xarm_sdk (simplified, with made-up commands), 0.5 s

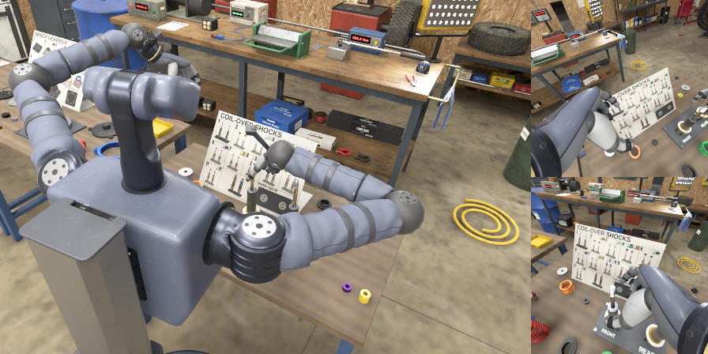R 477 -45 1026, 2 54 -84, 100 -5 0, 47, tips 15 4 124, 16 90 125, 6 43 75, -10 40 66, -21 39 60. L 581 252 1181, -14 -43 -89, -95 32 0, 47, tips 15 -4 124, 15 -89 125, 6 -43 74, -10 -40 66, -21 -39 59. Base. Camera -372 -400 1687, 75 29 -60, 39 -92 5
right.set_servo_cartesian([476.9, -44.7, 1026.0, -179.8, -32.7, 87.2])
right.set_gripper_position(420)
right.move_thumb(15.4, 3.9, 124.2)
right.move_index(15.5, 89.7, 125.1)
right.move_middle(6.3, 43.0, 74.5)
right.move_ring(-10.5, 40.1, 66.2)
right.move_little(-21.4, 39.0, 59.5)
left.set_servo_cartesian([580.7, 251.8, 1181.4, -179.7, -26.8, -108.5])
left.set_gripper_position(420)
left.move_thumb(14.9, -3.8, 124.3)
left.move_index(15.3, -89.3, 125.3)
left.move_middle(6.2, -43.2, 74.2)
left.move_ring(-9.8, -40.2, 66.1)
left.move_little(-21.2, -39.2, 59.4)
base.move(0.0, 0.0, 0.0)

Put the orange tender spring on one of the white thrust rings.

right.set_servo_cartesian([475.4, -5.2, 1144.0, -179.9, -30.2, 87.4])
right.set_gripper_position(425)
right.move_thumb(15.3, 4.1, 124.6)
right.move_index(15.5, 89.8, 125.1)
right.move_middle(6.3, 44.0, 74.5)
right.move_ring(-10.6, 40.2, 66.3)
right.move_little(-21.1, 39.0, 59.5)
left.set_servo_cartesian([580.2, 373.5, 1185.3, -179.7, -26.7, -95.6])
left.set_gripper_position(421)
left.move_thumb(15.0, -3.1, 124.2)
left.move_index(15.3, -89.4, 125.3)
left.move_middle(6.2, -42.8, 74.9)
left.move_ring(-9.8, -40.2, 65.5)
left.move_little(-21.0, -39.2, 59.3)
base.move(0.1, 0.0, 0.0)
